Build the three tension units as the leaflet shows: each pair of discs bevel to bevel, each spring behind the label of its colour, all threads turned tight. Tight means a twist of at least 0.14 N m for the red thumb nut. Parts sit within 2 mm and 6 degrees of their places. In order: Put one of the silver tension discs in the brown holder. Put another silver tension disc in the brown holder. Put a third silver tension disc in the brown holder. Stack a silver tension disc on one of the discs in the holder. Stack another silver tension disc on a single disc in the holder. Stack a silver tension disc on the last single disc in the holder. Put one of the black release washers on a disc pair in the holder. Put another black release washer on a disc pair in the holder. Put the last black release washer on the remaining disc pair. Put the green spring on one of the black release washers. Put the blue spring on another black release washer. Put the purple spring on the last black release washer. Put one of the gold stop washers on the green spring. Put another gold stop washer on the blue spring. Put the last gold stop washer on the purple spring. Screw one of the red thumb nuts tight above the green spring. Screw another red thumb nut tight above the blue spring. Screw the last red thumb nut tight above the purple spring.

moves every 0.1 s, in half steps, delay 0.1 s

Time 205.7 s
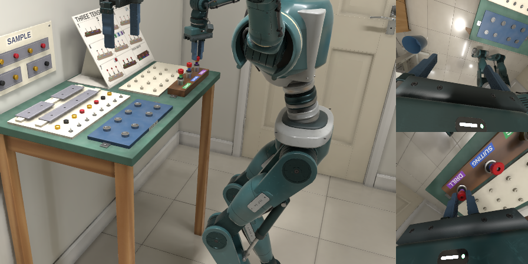C527 R503634674500600500418500442019e566566714 L459569496500600499531501595110e529528472

R500498500500614500500
R500498500500616500500
R500498500500608500500e502492500
R500498500500568500500
R500498500500526500500
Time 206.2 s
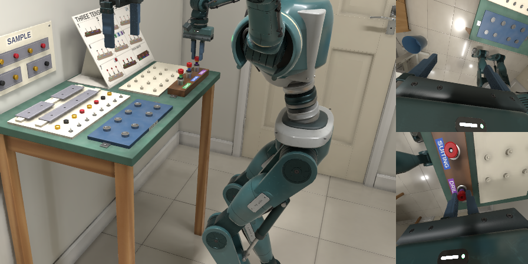C527 R503634674500600500408499540019e566566713 L459569496500600499531501595110e529528472

hold
hold
R500498500500494500510
R500498500500482500509
R502500500500446500500
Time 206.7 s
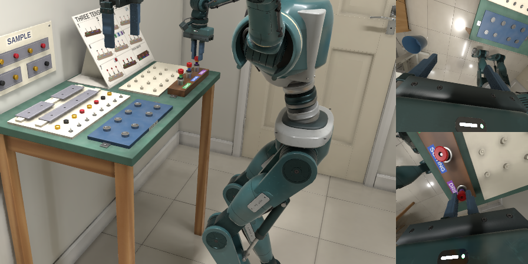C527 R503634674499600500413499549022e566565713 L459569496500600499531501595110e529528472

R502502500500408500500
R500500500500390500500
R500500500500386500500e500500500
R500500500500386500500
R500500500500386500500
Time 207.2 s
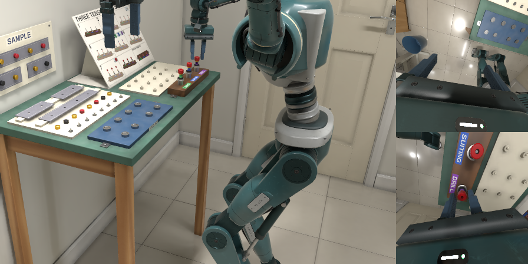C527 R504634674500600500403500474028e566566714 L459569496500600499531501595110e529528472

R500500500500384500500e500500500
R500500500500384500500
R500500498502386500500
R500500500500386500500
R500500500500384500500e500498500
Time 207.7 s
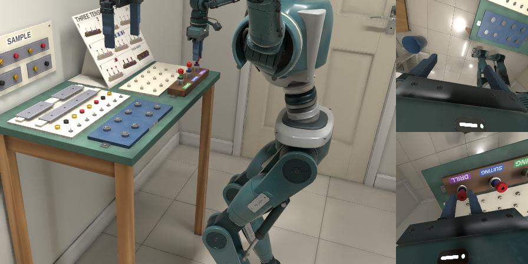C527 R504634674500600500483500401028e566567714 L459569496500600499531501595110e529528472

R500500500500386500500
R500500500500386502500
R500500500500386500500
R500500500500384500500e500498500
R500500500500384500500
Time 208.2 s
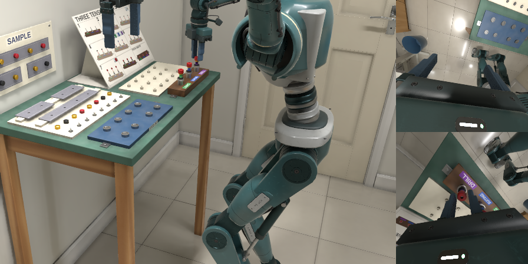C527 R504634674500600500570500428028e566568714 L459569496500600499531501595110e529528472

R500500500500386500500
R500500500500386500500
R500500500500386500500e500498500
R500500500500386500500
R500500500500384500500
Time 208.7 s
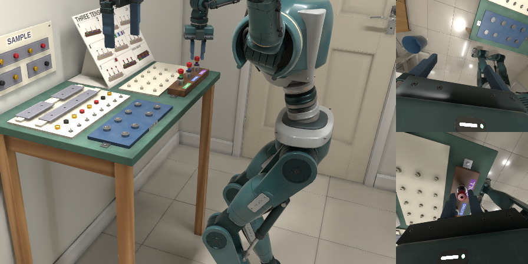C527 R504634674500600500597500524028e566568714 L459569496500600499531501595110e529528472

R500500500500386500500
R500500500500386500500e500498500
R500500500500386500500
R500500500500384500500
R500500500500392500485
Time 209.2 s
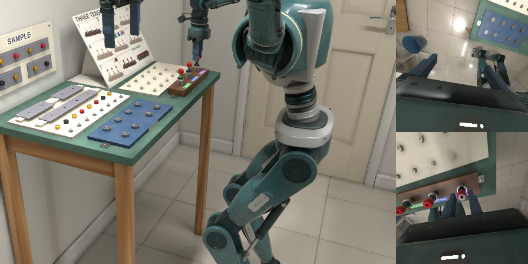C527 R503634674500600500528500596028e566568714 L459569496500600499531501595110e529528472

R500500500500430500500
R500500500500480500500e502492500
R500500500500540500500
R500500500500586500500
R500502500500606500494
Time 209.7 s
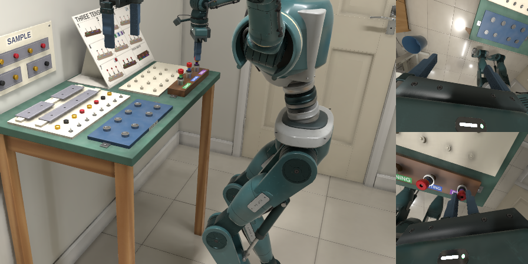C527 R504634674500600500489500599019e566568714 L459569496500600499531501595110e529528472

R500502500500610500500
R500502500500612500500e502492500
R500502500500612500500
R500502500500610500500
R500502500500612500500
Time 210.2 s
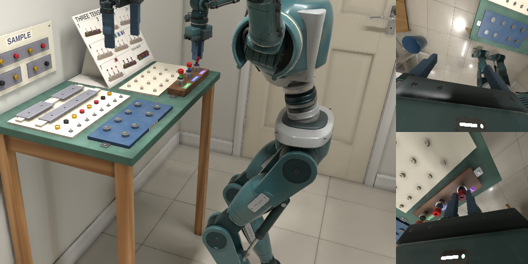C527 R503634674500600500577500564019e566568714 L459569496500600499531501595110e529528472

R500502500500612500500
R500502500500612500500e500496500
R500502500498610500500
R502502500498610500500
R502502500500612500500e502498500
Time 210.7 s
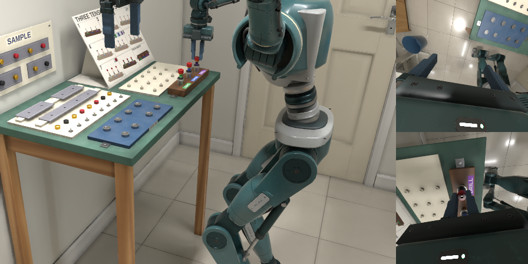C527 R503634674500600500595500469019e566568714 L459569496500600499531501595110e529528472

R502502500500612500500
R502502500500612500500
R502502500500610498500e498496500
R502502500498610498500
R502502500498612500500
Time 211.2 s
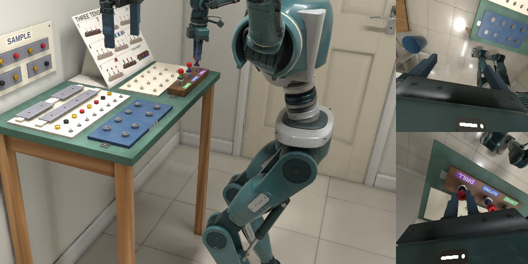C527 R503634674499600500524500403019e566567714 L459569496500600499531501595110e529528472

R502502500500612500500e502496500
R502502500500612498500
R502502500498612498500
R502502500500610500500
R500502500500600500500e502494500
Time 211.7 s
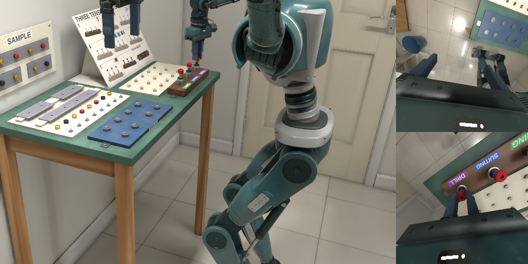C527 R504634674500600500431500428020e566567714 L459569496500600499531501595110e529528472

R500502502500588500500
R500500502500576500500
R500500502500562500500
R502500500500542500500
R502500500500524500500
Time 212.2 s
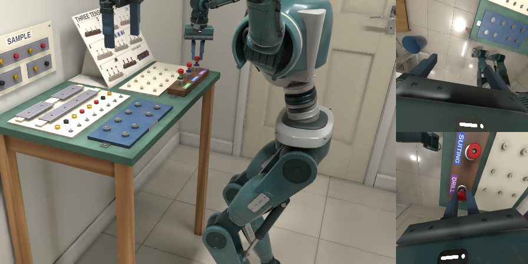C527 R503634674499600500400499494019e566566714 L459569496500600499531501595110e529528472

R500500500500512500500
hold
hold
R502500500500500500513
hold
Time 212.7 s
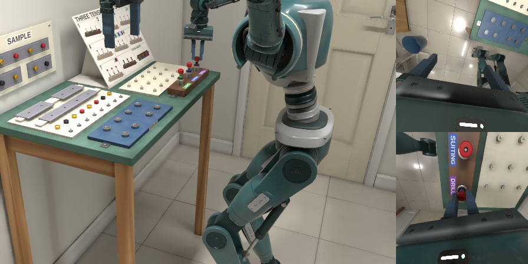C527 R503634674499600500400499506019e566566714 L459569496500600499531501595110e529528472

R500500500
hold
R498498500
R500490500
R500476500500500500538
